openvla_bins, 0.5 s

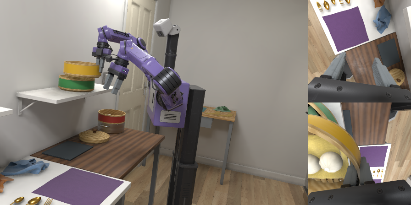R -309 -182 1609, -15 99 1, 98 16 -16, 9. L -209 -64 1371, -40 91 8, -64 -34 69, 64. Base. Camera 1457, 11 -98 -18

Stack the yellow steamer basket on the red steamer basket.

128 128 128 128 128 128 0 128 128 128 128 128 128 175 128 128 124
